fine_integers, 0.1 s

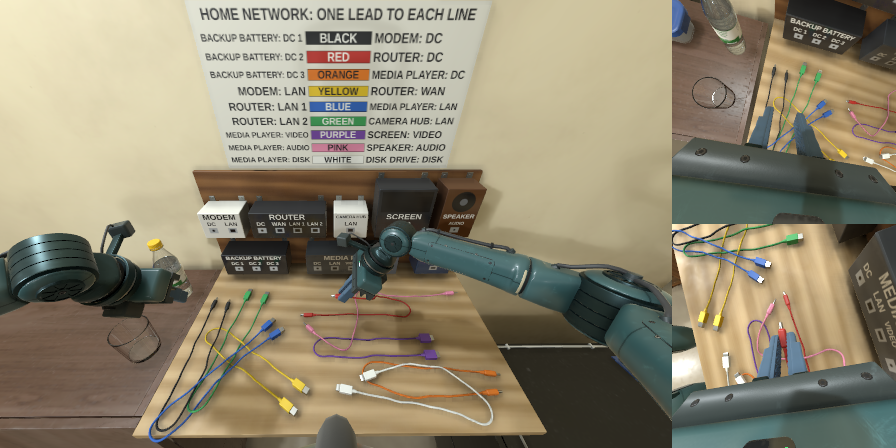R 496 -19 122, 5 50 -87, 100 -8 1, 10. L 413 319 216, 49 1 -87, 1 -100 0, 30. Base. Head 0 34. Camera 118 0 587, 83 0 -56, 0 -100 0
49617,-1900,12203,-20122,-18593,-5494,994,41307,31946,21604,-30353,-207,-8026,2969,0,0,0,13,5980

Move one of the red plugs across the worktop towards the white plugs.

45653,-4359,12995,-21102,-17663,-5717,0,41279,31930,21627,-30345,-211,-8025,2969,2,0,0,13,5972
